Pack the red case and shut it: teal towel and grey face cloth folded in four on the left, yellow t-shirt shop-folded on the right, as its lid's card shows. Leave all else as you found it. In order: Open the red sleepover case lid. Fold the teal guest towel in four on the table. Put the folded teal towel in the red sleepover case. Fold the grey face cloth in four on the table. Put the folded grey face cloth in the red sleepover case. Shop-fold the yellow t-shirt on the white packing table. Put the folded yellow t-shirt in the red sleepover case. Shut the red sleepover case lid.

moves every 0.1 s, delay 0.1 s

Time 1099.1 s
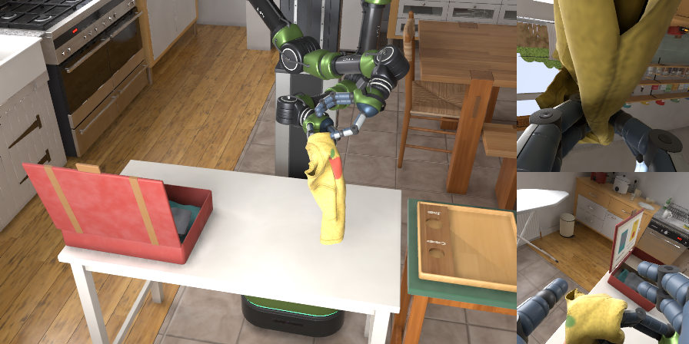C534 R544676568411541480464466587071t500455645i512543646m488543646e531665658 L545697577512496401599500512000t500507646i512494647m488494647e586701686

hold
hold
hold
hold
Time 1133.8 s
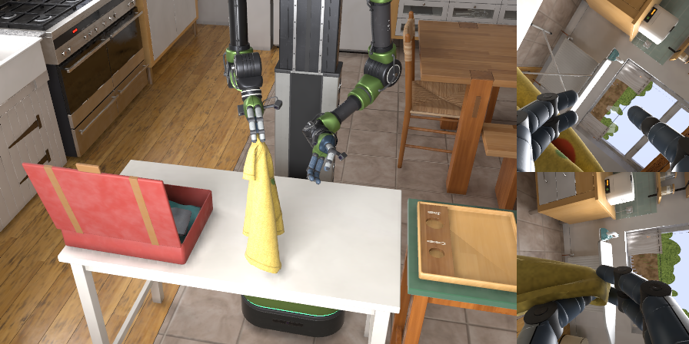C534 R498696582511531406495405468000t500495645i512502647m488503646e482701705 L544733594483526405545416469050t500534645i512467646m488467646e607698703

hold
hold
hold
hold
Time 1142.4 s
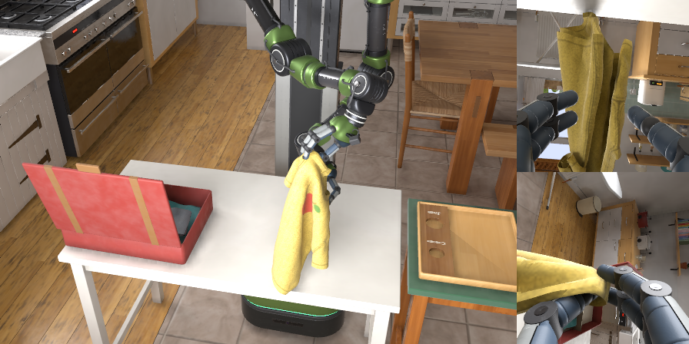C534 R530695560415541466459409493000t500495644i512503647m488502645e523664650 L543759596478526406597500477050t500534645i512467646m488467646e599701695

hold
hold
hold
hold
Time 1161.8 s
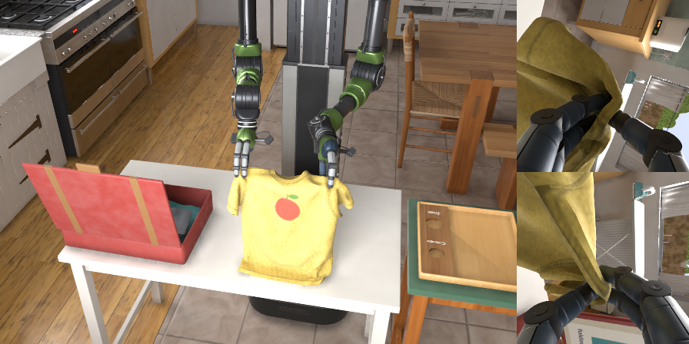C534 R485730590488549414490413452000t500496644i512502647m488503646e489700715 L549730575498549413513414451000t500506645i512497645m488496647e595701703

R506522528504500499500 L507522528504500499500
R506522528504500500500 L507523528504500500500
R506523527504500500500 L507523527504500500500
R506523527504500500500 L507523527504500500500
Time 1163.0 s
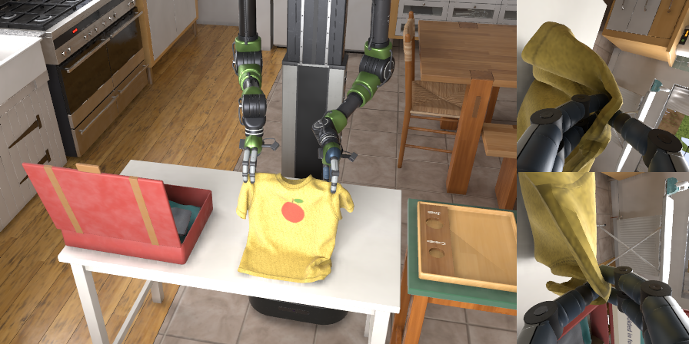C534 R490751613489560421488420442000t500496644i512502647m488503646e489701732 L555751598498559419513420441000t500506645i512497645m488496647e604701715

R506524527504500499500 L506524526504500500500
R506524526504500499500 L506524527504500500500
R506524527504500499500 L506524526504500500500
R506523526 L506523526504500500500
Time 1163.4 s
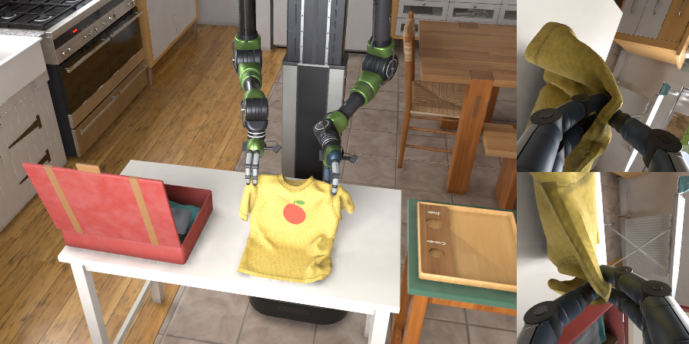C534 R492759621489563423488422438000t500496644i512502647m488503646e488701738 L556759605498562422513423438000t500506645i512497645m488496647e607700717

R506523527503500500500 L507524526504500500500
R506523527504500500500 L506523527504500500500
R506523527 L507523527504500499500
R506523527504500499500 L506523527
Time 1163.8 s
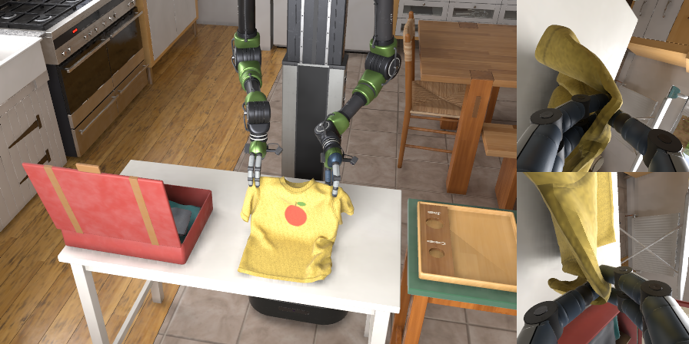C534 R494766628489566425487425436000t500496644i512502647m488503646e487701742 L558766613498565424513425435000t500506645i512497645m488496647e610699719

R505523527503500499500 L507524527503500500500
R506523527503500499500 L506523526503500500500
R506524527503499499500 L506524526504500500500
R506524526503499500500 L506523526
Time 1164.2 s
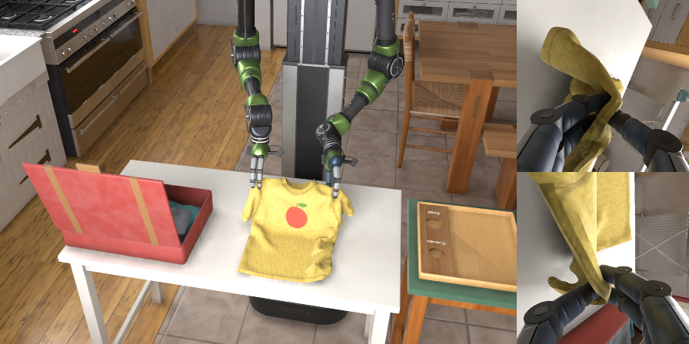C534 R496773636490568428487427433000t500496644i512502647m488503646e486700747 L560773621498568426513427433000t500506645i512497645m488496647e613699719

R506524526503500500500 L507524527503500500500
R506523526503500500500 L507523527503500500500
R506523527503500499500 L507523526503500500500
R506523527503500499500 L507523526504500500500
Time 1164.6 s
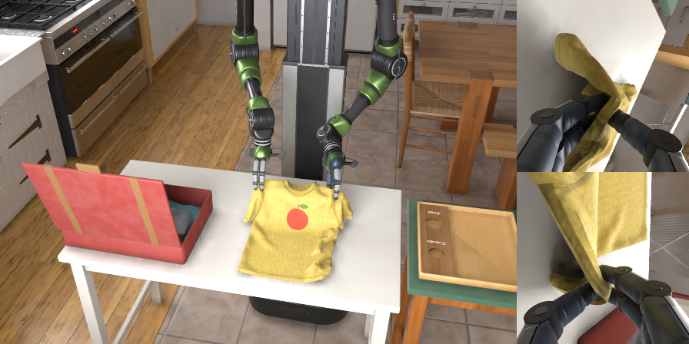C534 R497780644490570430487429431000t500496644i512502647m488503646e485699750 L562781629498570429513429430000t500506645i512497645m488496647e615699718

R506523527503500499500 L506523526
R506523527503500499500 L506523527503500500500
R506523528503500499500 L506523527503500500500
R506523528503499500500t500527482 L506523527503500500500
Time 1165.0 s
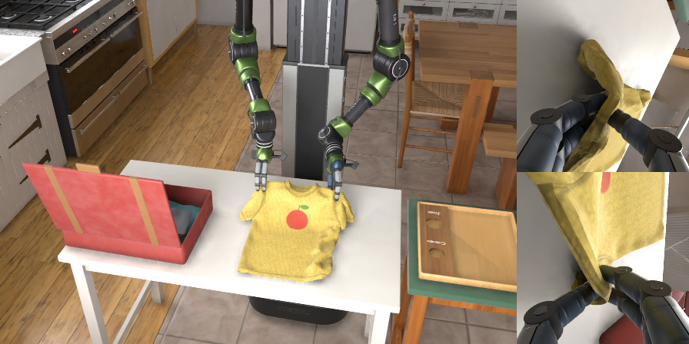C534 R499789653490573432486432428000t500496644i512502647m488503646e483698753 L564789638498572431513432428000t500506645i512497645m488496647e617699715

R506522527503500500500 L506522527504500500500
R506522527503500500500 L506522527
R506521527503500499500 L507521527504500499500
R506519525503500499500 L506519524
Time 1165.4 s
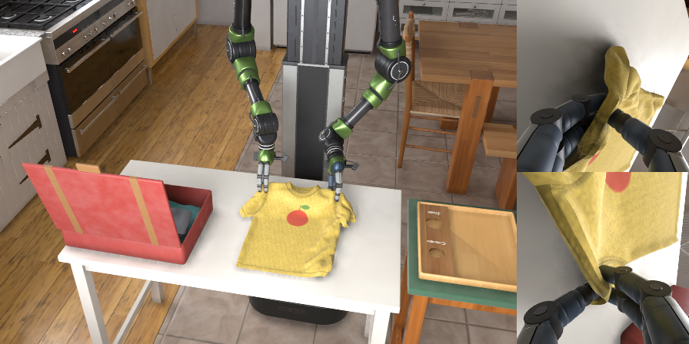C534 R501795661490575434486434427000t500496644i512502647m488503646e480698755 L566795646498574433513434426000t500506645i512497645m488496647e617699711

R505517522 L505517521503500499500
R504513517502499500500 L504513517
R503510514 L503510513
hold
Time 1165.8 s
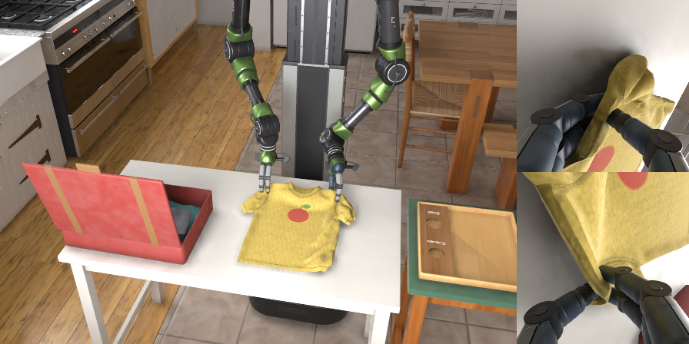C534 R503800667491576436486435425000t500496644i512502647m488503646e479697755 L567800651499576435512435425000t500506645i512497645m488496647e616699708

L501503505501500500500
L501501502
hold
hold
hold
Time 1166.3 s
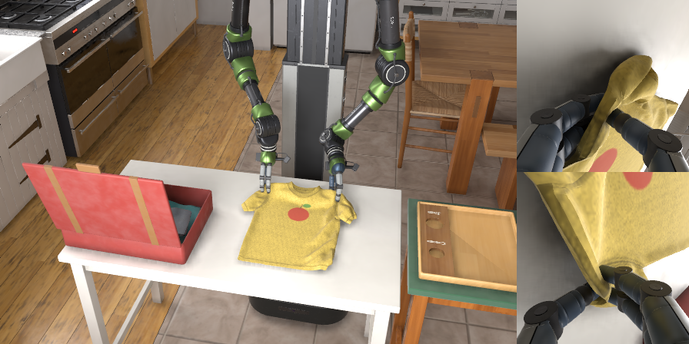C534 R503801668491576436486436425000t500496644i512502647m488503646e478697756 L568801653499576435512436424000t500506645i512497645m488496647e616699707

hold
R500500500 L500500500
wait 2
R500500500500501500500i500476485m500478487 Lt500470481
R500499500t500517489i500486491m500487492 L500499501t500480488i500512493m500517490
R500498501t500497498i500505497m500505498 L500498501t500501497i500495499m500497497
R500497501t500483502i500516500m500517501 L500497502t500515500i500482501m500485499
R500496502t500480503i500519501m500519502 L500496502t500518501i500481502m500482500
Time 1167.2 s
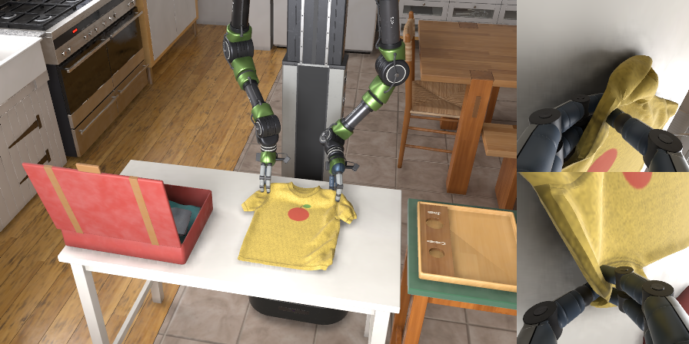C534 R503801668491576436486436425000t500496643i512504646m488504645e478697755 L568801653499576435512436424000t500506644i512496645m488495647e616699707

R500496502t500483502i500517501m500516501 L500496502t500516502i500484502m500484501
Rt500493500i500508500m500506500 L500496501t500507501i500493501m500493501
R501497502t500499500i500502500 L500497501t500501500i500499500m500498500
hold
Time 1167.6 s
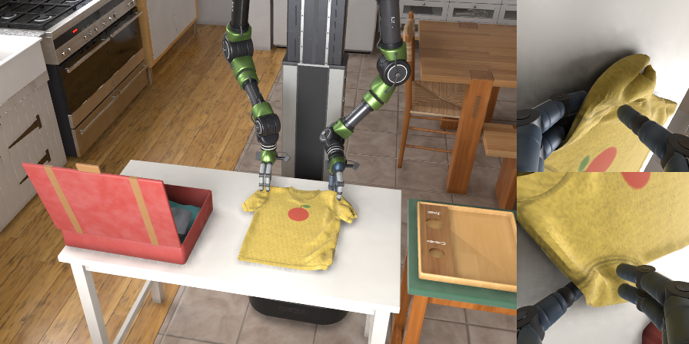C534 R503800669490577436486436425030t500476645i512523646m488523646e478697756 L568800653499576436512436424029t500524646i512477647m488478647e617699707

hold
hold
hold
R500499504t500495500i500505500m500505500 L501499504t500505500i500495500m500495500
R501498508 L502498508
